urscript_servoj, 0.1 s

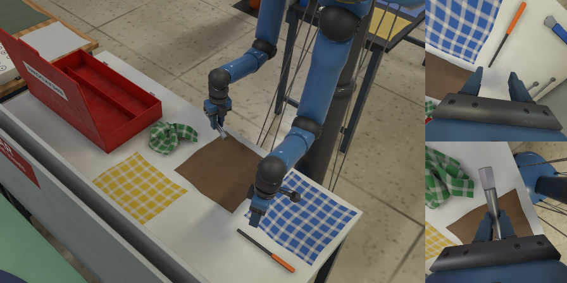R joints -38 -1 106 0 -105 -63, 355 -5 101, 0 -1 -100, -98 -18 0, 20. L joints 44 6 108 5 -113 -82, 369 469 158, 6 -4 -100, 65 76 1, 57. Torso joints 817. Base. Camera 756 1179 1305, -21 -66 -72, -96 28 3
servoj([-0.6583, -0.0176, 1.8502, -0.0051, -1.8353, -1.0984]) # right
rq_move(201) # right
servoj([0.7626, 0.1077, 1.8861, 0.0821, -1.9763, -1.4360]) # left
rq_move(100) # left
set_torso([0.817])
set_base([0.000, 0.000, 0.0000])

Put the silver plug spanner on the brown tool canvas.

servoj([-0.7696, 0.0378, 1.7653, 0.0037, -1.8029, -1.1102]) # right
rq_move(255) # right
servoj([0.8276, 0.1295, 1.8246, 0.0518, -1.9495, -1.6284]) # left
rq_move(109) # left
set_base([0.000, 0.000, 0.0003])
